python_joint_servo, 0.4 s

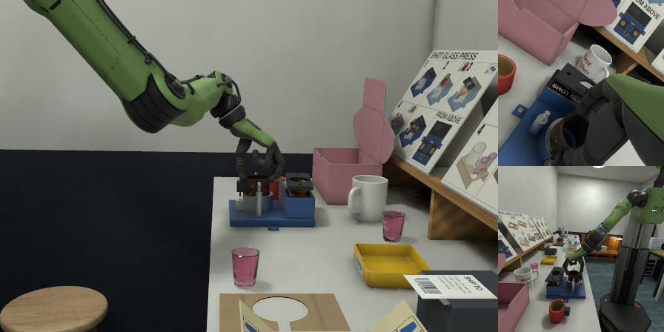R joints 11 36 82 -86 76, 466 -512 100, 0 0 -100, 16 -99 0, 51, tips 15 13 125, 24 79 125, 6 79 125, -10 40 60. Torso joints 814. Base. Camera -765 -677 383, 97 15 -21, 16 -99 2
arm.servo_j([0.195, 0.635, 1.436, -1.496, 1.329])
arm.gripper.move(0.051)
arm.move_thumb(0.015, 0.013, 0.125)
arm.move_index(0.024, 0.079, 0.125)
arm.move_middle(0.006, 0.079, 0.125)
arm.move_ring(-0.010, 0.040, 0.060)
torso.move(0.814)
base.move(0.000, 0.000, 0.000)

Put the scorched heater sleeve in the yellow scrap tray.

arm.servo_j([0.280, 0.669, 1.519, -1.748, 1.413])
arm.gripper.move(0.036)
arm.move_thumb(0.016, 0.036, 0.121)
arm.move_index(0.023, 0.066, 0.124)
arm.move_middle(0.006, 0.067, 0.122)
arm.move_ring(-0.010, 0.042, 0.057)
